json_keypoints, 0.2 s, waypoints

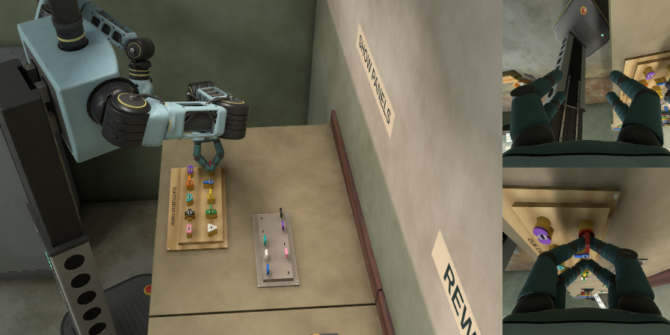R 351 -40 67, -16 -42 -89, 90 -43 4, 0, tips 19 -6 129, 19 8 130, -19 5 130, -19 -4 130. L 229 189 134, -29 -31 -90, 72 -70 0, 64, tips 18 40 131, 19 -40 131, -19 -40 131, -19 40 131. Base. Camera -209 -1192 1255, 38 62 -68, 85 -53 -1
{"right": {"points": [370.4, 11.2, 173.5, 341.8, -35.3, 66.2, 359.8, -43.9, 67.0], "thumb": [18.5, -6.0, 129.4], "index": [18.6, 8.4, 130.5], "middle": [-18.6, 5.5, 129.9], "ring": [-18.6, -3.6, 130.1]}, "left": {"points": [264.4, 225.9, 242.1, 259.3, 159.6, 133.7, 198.7, 218.3, 133.4], "thumb": [18.1, 40.2, 130.9], "index": [18.6, -40.4, 131.3], "middle": [-18.6, -40.0, 131.4], "ring": [-18.6, 40.2, 131.1]}, "base": [0.0, 0.0, 0.000]}

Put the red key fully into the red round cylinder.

{"right": {"points": [370.9, 10.9, 171.8, 341.7, -36.0, 64.8, 359.7, -44.6, 65.5], "thumb": [19.5, -6.0, 129.4], "index": [18.6, 8.4, 131.4], "middle": [-18.6, 6.5, 129.9], "ring": [-18.6, -2.6, 130.1]}, "left": {"points": [265.2, 225.9, 242.1, 260.1, 159.6, 133.7, 199.3, 218.5, 133.5], "thumb": [18.1, 40.4, 130.9], "index": [18.6, -40.1, 131.5], "middle": [-18.6, -39.8, 131.6], "ring": [-18.6, 40.6, 131.1]}}
